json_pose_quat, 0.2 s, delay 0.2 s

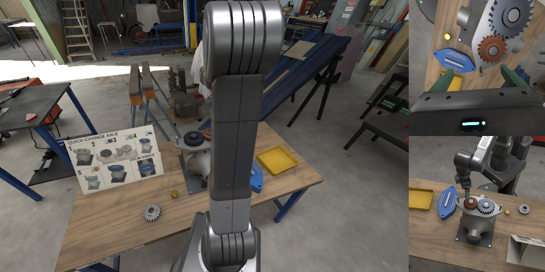R 506 99 350, 0 -1 -100, 45 89 -1, 104. Camera -88 23 793, 72 20 -67, 27 -96 0
{"arm": {"position": [0.506, 0.099, 0.350], "rotation": [0.002, 0.231, 0.973, -0.004], "gripper": 0.104}}

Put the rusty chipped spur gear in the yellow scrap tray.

{"arm": {"position": [0.504, 0.153, 0.319], "rotation": [-0.002, 0.295, 0.955, -0.001]}}
